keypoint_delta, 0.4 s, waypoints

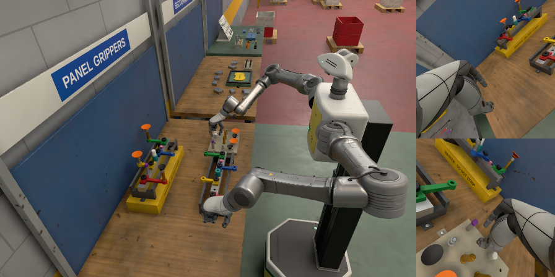R 0 1021 1464, 0 100 0, -99 0 -17, 18, tips 15 27 134, 16 75 135, 7 47 80, -11 43 71. L -11 800 611, 0 100 0, 93 0 -38, 26, tips 14 -21 134, 16 -80 136, 7 -47 80, -11 -44 71. Base. Camera 1134, -3 58 81, 100 5 0

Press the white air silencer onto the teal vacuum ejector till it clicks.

R499528588504499500496499498t500500500i499500500m500500500r500500500 L500500500504500499496500503t500500500i499500500m500500500r500500500 B500500500
